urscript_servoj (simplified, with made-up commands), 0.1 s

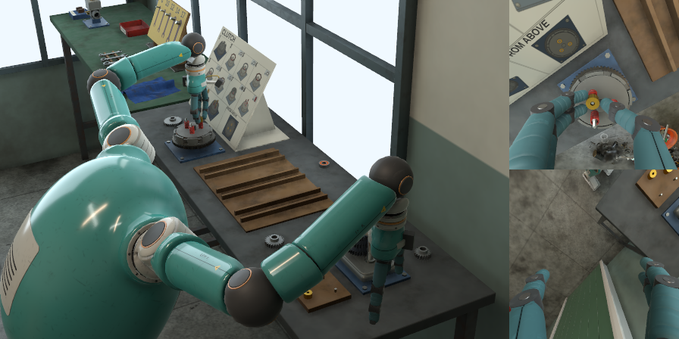R joints 156 108 -98 93 107 -114 -31, 430 -475 224, 0 1 -100, 65 76 1, 126, tips 0 -75 146, 12 74 147, -12 74 147. L joints 144 124 -106 85 -83 100 -130, 376 629 106, 0 0 -100, -51 -86 0, 18, tips 0 18 145, 12 -16 146, -12 -17 147. Torso joints 327. Base. Camera -108 -1412 1070, 27 83 -49, 94 -33 -4
right: servoj([2.7225, 1.8926, -1.7141, 1.6296, 1.8747, -1.9821, -0.5364])
right: rq_move(0)
right: set_thumb([0.000, -0.075, 0.146])
right: set_index([0.012, 0.074, 0.147])
right: set_middle([-0.012, 0.074, 0.147])
left: servoj([2.5173, 2.1559, -1.8462, 1.4919, -1.4426, 1.7394, -2.2755])
left: rq_move(220)
left: set_thumb([0.000, 0.018, 0.145])
left: set_index([0.012, -0.016, 0.146])
left: set_middle([-0.012, -0.017, 0.147])
set_torso([0.327])
set_base([0.000, 0.000, 0.0000])

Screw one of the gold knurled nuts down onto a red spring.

left: servoj([2.4974, 2.1504, -1.8358, 1.4894, -1.4354, 1.7328, -1.7989])
left: rq_move(210)
left: set_thumb([0.000, 0.020, 0.145])
left: set_index([0.012, -0.019, 0.146])
left: set_middle([-0.012, -0.019, 0.147])
